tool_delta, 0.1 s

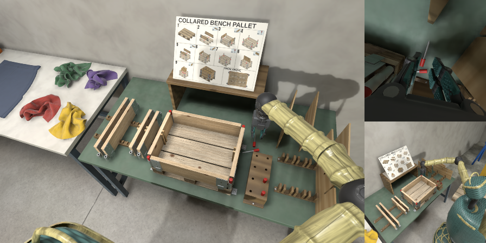R 279 973 633, 0 100 0, 97 0 -26, 30. Base. Camera 1062, -9 79 60, 99 11 0

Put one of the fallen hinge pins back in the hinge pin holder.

R500500503 B500500500
